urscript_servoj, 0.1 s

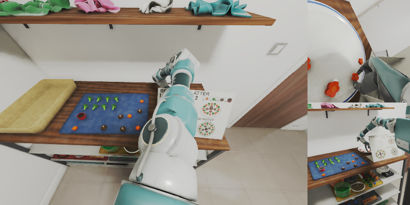R joints 56 96 -109 62 104 -86 120, 77 -662 29, -8 40 -91, -98 -21 0, 11, tips 14 29 124, 15 65 125, 7 45 63, -10 43 56, -22 42 51. Torso joints 781. Base. Head -76 48. Camera 70 -84 641, 16 -65 -75, -97 -24 0
servoj([0.9694, 1.6702, -1.8988, 1.0775, 1.8146, -1.4974, 2.1022])
rq_move(225)
set_thumb([0.014, 0.029, 0.124])
set_index([0.015, 0.065, 0.125])
set_middle([0.007, 0.045, 0.063])
set_ring([-0.010, 0.043, 0.056])
set_little([-0.022, 0.042, 0.051])
set_torso([0.781])
set_base([0.000, 0.000, 0.0000])
set_head([-1.3255, 0.8374])

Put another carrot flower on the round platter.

servoj([0.9567, 1.6483, -1.9160, 1.0566, 1.8337, -1.4760, 2.0961])
rq_move(255)
set_thumb([0.015, 0.040, 0.121])
set_index([0.017, 0.055, 0.122])
set_ring([-0.011, 0.043, 0.056])
set_base([0.000, 0.000, -0.0003])
